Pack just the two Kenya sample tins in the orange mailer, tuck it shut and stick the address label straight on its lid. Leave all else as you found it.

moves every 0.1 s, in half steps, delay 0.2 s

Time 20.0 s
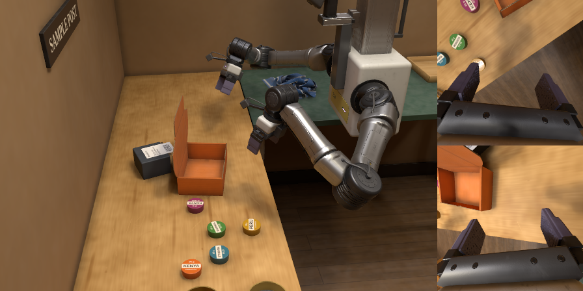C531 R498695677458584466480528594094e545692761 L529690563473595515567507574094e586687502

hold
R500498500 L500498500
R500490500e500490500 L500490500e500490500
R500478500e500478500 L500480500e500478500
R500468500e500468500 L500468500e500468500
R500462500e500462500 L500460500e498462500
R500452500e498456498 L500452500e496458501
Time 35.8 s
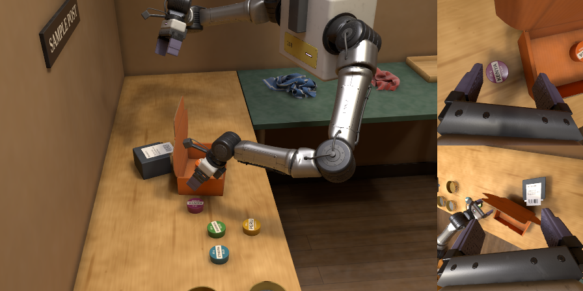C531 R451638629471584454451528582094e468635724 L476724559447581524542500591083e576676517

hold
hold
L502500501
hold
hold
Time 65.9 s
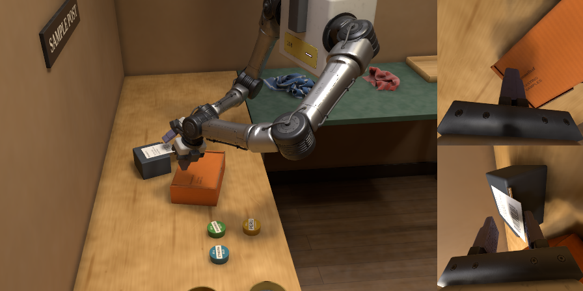C531 R446726626420547463543588519045e527703712 L464715574467593517585521548000e545657521

hold
hold
hold
hold
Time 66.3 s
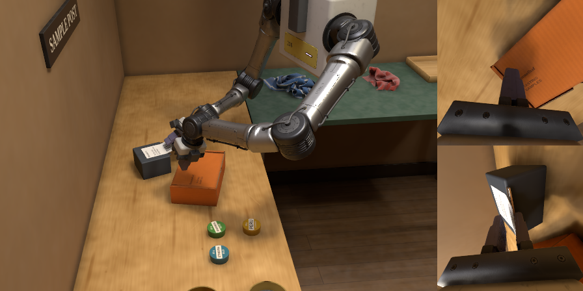C531 R446726626420547464543588519009e527703712 L464715574467593517585521548000e545657521

hold
hold
R505478503
R512456506
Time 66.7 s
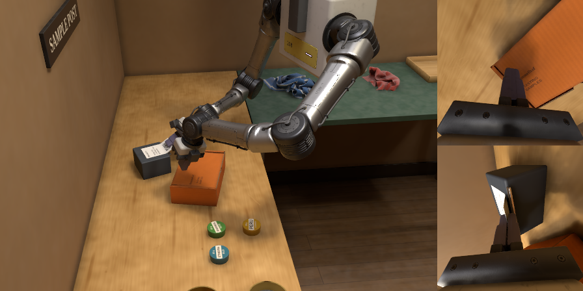C531 R446726626420547464543588519000e527703712 L464715574467593517585521548000e545657521

R521446511
R523442512
R523436508
R525434504501502498500
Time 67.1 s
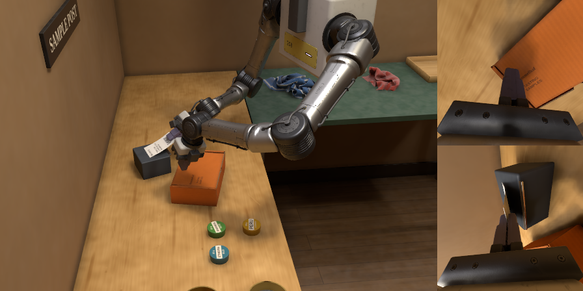C531 R449717628420547464543588519000e527702716 L464715574467593517585521548000e545657521

R530440482503510490500
R531450458506520485500
R536464435507530483500
R541478426509538487500
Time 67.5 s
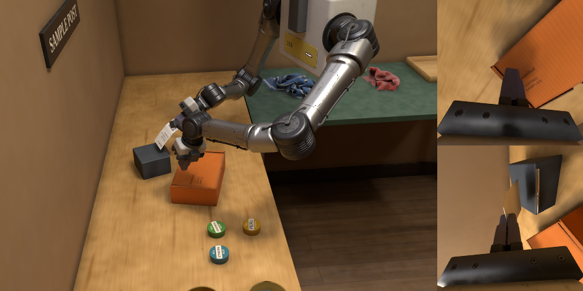C531 R455704626420551468548586519000e526703708 L464715575467593517585521548000e545657521

R550492429509542496500
R557502435507542508500
R565516441503536520500
R569528446500530527500e547500445
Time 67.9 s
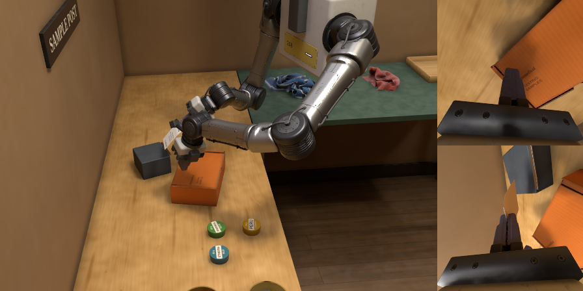C531 R464700612418557494557582508000e533706681 L464715574467593517585521548000e545657521

R572538452497522532500e544500464
R567540458494516533500e537500477
R542526475496508521500e524500488
R515510492
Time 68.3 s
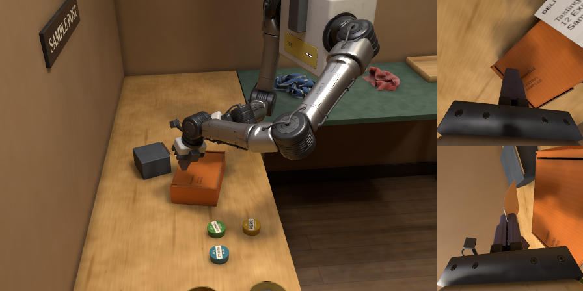C531 R479706600409539511539592498000e542706672 L464715574467593517585521548000e545657521

hold
hold
hold
hold
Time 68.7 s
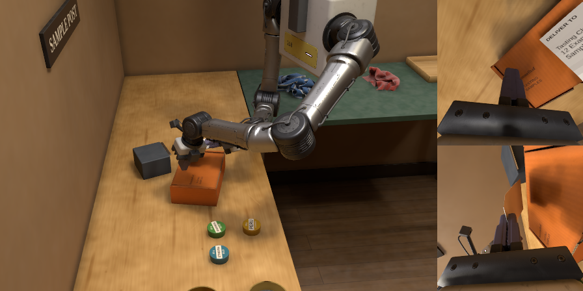C531 R483708598407534513534594496000e543706671 L464715574467593517585521548000e545657521

R502518501 L496504525491508500500
R504536500 L493508548483514498500
R505542503500502500500 L490510562480516499500
R506538501 L489508560480516499500
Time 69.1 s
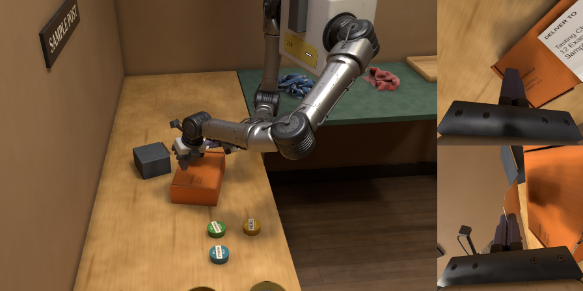C531 R483711598407534513534594495000e544706671 L463716577468594514587523544000e541657524

R509534496 L491508556479518498500
R511534497 L490508558480518499500
R512532499 L492510559480516499500
R511528501 L494510555480516499500
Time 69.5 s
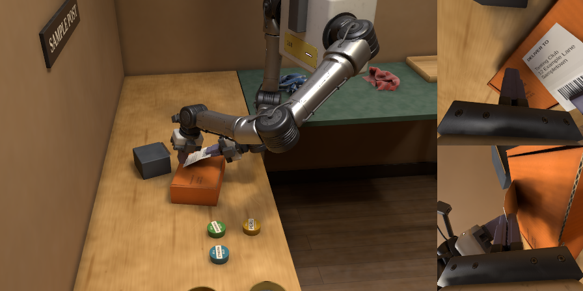C531 R485719598407534514534594495000e545706671 L461718590470595504592527528000e532657534

R507522499 L504518540485512499500
R504514497 L517526524491508500500
R504506497 L525534508496504498500
L522536500498502499500
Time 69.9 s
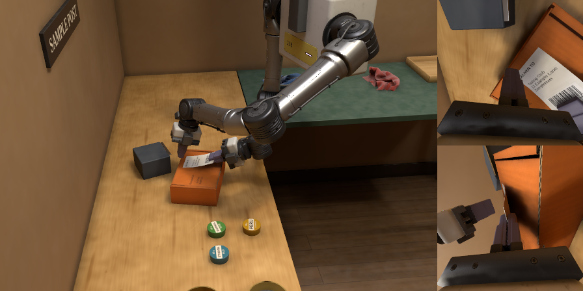C531 R486724598407534514534594495000e547706671 L461721600471596495594529516000e527658543

L514534498
R497500501500500500513 L504530500
L500518500
hold
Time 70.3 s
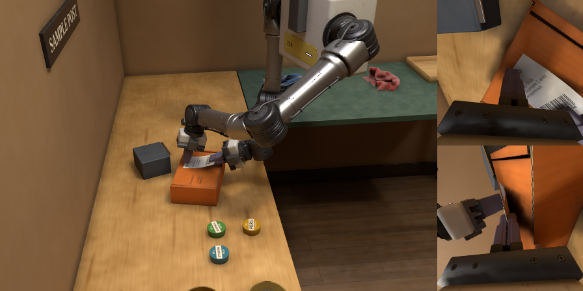C531 R487725598407534514534594495000e547706671 L465728601471596494595529514000e529661543

hold
hold
hold
R504498500
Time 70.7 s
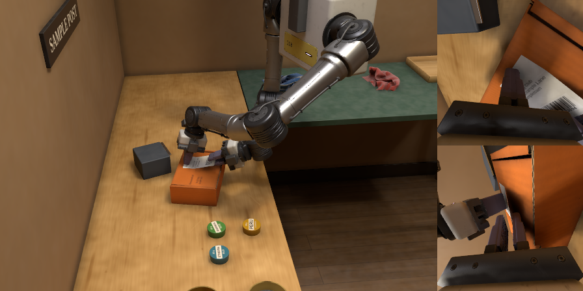C531 R487725598407534514534594495014e547706671 L465728601471596494595529514000e529661543

R516498499
R530496498
R539496495
R543498495
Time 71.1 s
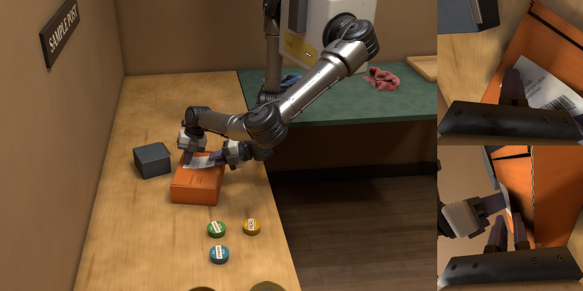C531 R489724597407534514534594495014e548706671 L465728601471596495595529514000e529661543

R550500495
R553500494
R539500495
hold
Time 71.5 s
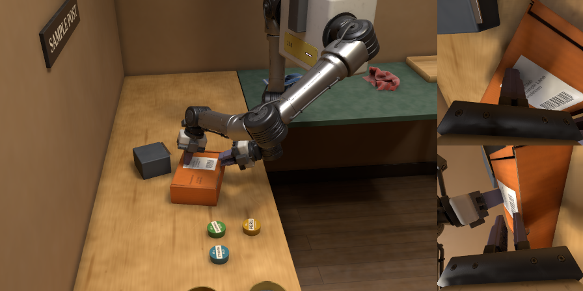C531 R498724596407534513534594495014e554706671 L465728601471596495595529514000e529661543

hold
hold
R501530503500500500487
R501556503
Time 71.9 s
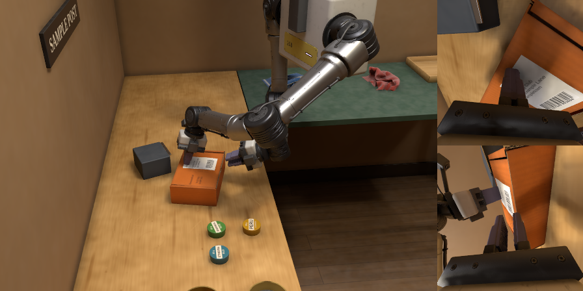C531 R502724595407534514534594495014e555706670 L465728601471596495595529514000e529661543

R495554504
R487538502 L501510498
R482522504
R479508505e480502503 L503510499
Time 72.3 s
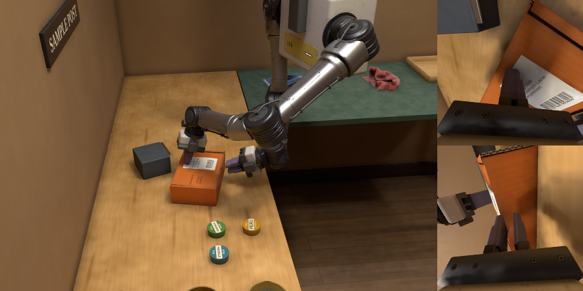C531 R501733596407534514534594495008e555706670 L465728601471596495595529514000e529661543

R486500502 L510510498
L520510497
L532512494
L542512493
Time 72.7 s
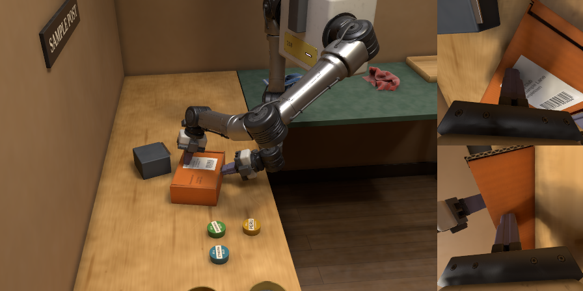C531 R498735596407534514534594495000e552706670 L465728600470595495594530514000e530662542

L545512492
R496500503 L545512492e515500481
L545512492
L545512492
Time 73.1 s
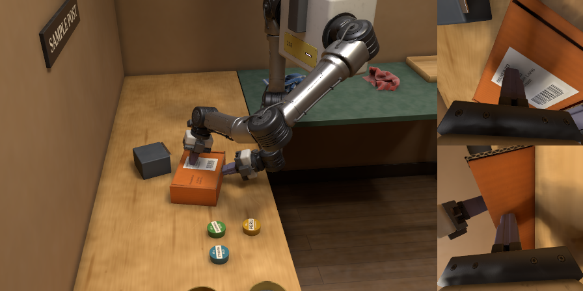C531 R498735596407534513534594495000e552706670 L472728599470595495594531515000e533662538

L544512494
L544512494
L544512494
L544512494
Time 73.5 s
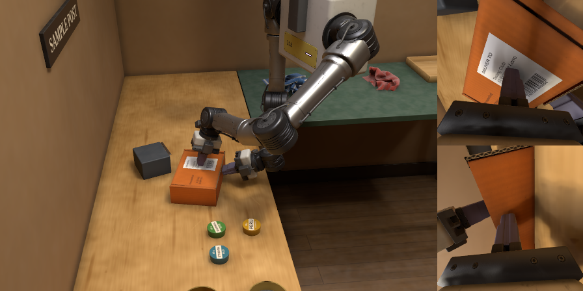C531 R498735596407534513534594495000e552706670 L479728598469595495594531515000e536663534

L546512495
L544512494
L531510496
hold
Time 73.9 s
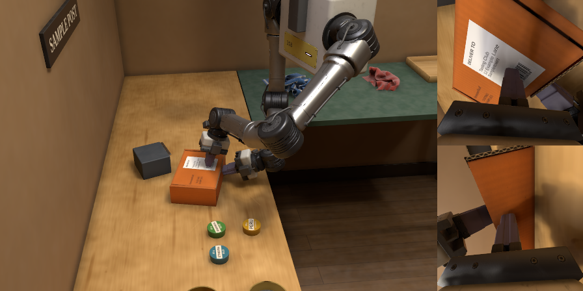C531 R498735596407535514534594495000e552706670 L486729597469595495594531515000e540663531

L510510498
hold
R499498502 L510506498
R512494499 L510486498
R526488498500500500540 L507462499499500497540
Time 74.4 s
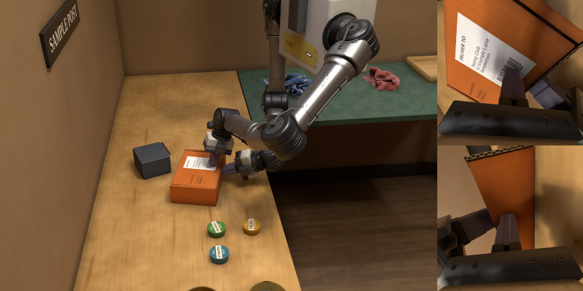C531 R498735596407535514534594495000e552706670 L488729597470595495594531514000e540663530

R537482494500500500540 L498442499500500500540
R534476495500500500540 L496442498500500500540
R531466496500500500540 L498444499498500499540
R530456495500500500540e504502502 L497444501498500499540
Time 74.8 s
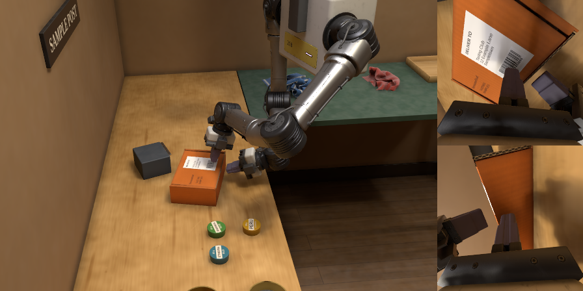C531 R503732596407534514534594495000e556706670 L489720597471595495594530514000e539659528

R528450494499500502540e498502499 L496446500500500500540
R525446495501500503540e494500499 L495446497500500500540
R527444496500500500540e488498496 L496446498500500500540
R523448499500500500540e488498494 L498450499501500498540
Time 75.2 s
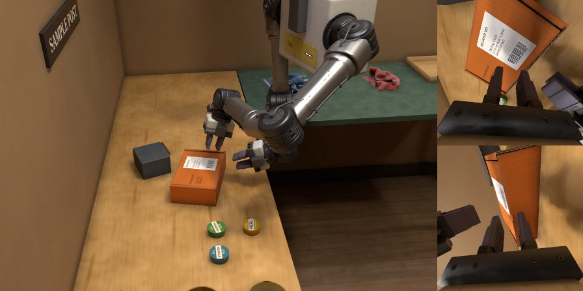C531 R510723595407534513534594495035e556706670 L488708597471595494594530514034e537653526

R513468500500500500540 L497468501501500498540
R504488500500500500537 L497488501500500500537
hold
hold
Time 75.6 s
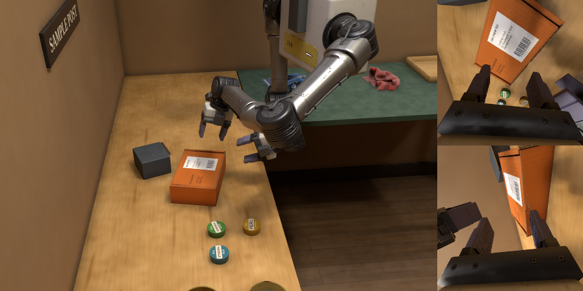C531 R514714594407534513534594495071e555706670 L488700596472596494595529514070e535650525

hold
hold
hold
hold
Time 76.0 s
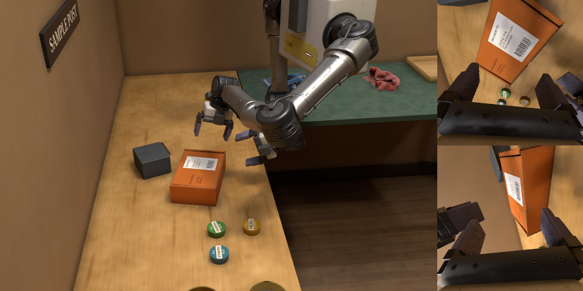C531 R514714594407534513534594495094e555706670 L488700597471596494595529514094e535650525

hold
hold
hold
hold
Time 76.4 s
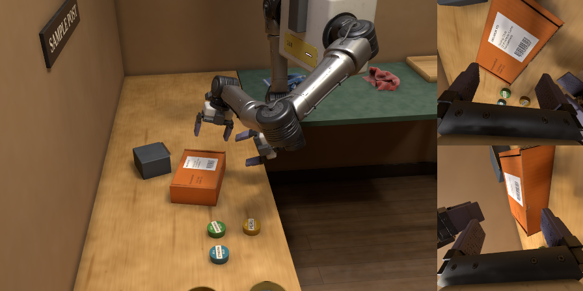C531 R514714594407534513534594495094e555706670 L488700597471596494595529514094e535650525

hold
hold
hold
hold
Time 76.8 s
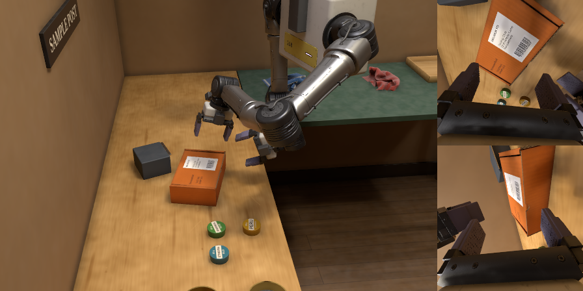C531 R514714594407534513534594495094e555706670 L488700597471596494595529514094e535650525

done
